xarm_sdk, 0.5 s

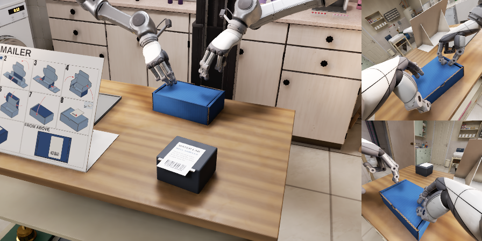R 553 -17 886, -4 54 -84, 98 18 8, 8, tips 17 41 131, 25 65 134, 7 64 133, -11 44 68. L 535 118 928, 0 -15 -99, -93 37 -6, 75, tips 11 -5 134, 26 -96 136, 7 -96 135, -11 -43 71. Base. Camera 1655 340 1410, -82 -24 -51, -29 96 1
right.set_servo_cartesian([553.3, -16.9, 885.5, 174.8, -32.6, 103.4])
right.set_gripper_position(62)
right.move_thumb(17.2, 40.8, 131.5)
right.move_index(24.6, 65.3, 134.0)
right.move_middle(6.8, 63.8, 133.3)
right.move_ring(-10.7, 43.5, 68.0)
left.set_servo_cartesian([535.3, 118.2, 928.5, -176.8, -8.2, -112.3])
left.set_gripper_position(615)
left.move_thumb(11.2, -5.0, 133.6)
left.move_index(25.8, -96.3, 135.5)
left.move_middle(6.9, -96.2, 135.1)
left.move_ring(-11.0, -43.1, 71.5)
base.move(0.0, 0.0, 0.0)

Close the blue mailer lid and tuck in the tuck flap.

right.set_servo_cartesian([553.5, -18.1, 881.1, 175.0, -32.2, 103.3])
right.set_gripper_position(177)
right.move_thumb(15.4, 31.9, 134.4)
right.move_index(25.7, 69.5, 135.0)
right.move_middle(6.8, 69.7, 135.3)
right.move_ring(-10.7, 43.5, 70.9)
left.set_servo_cartesian([532.3, 134.1, 935.4, -177.4, -10.3, -113.7])
left.move_thumb(11.6, -5.1, 133.7)
left.move_index(26.0, -96.5, 135.5)
left.move_middle(6.8, -96.4, 135.1)
left.move_ring(-11.0, -43.1, 71.6)
base.move(0.1, 0.1, 0.0)
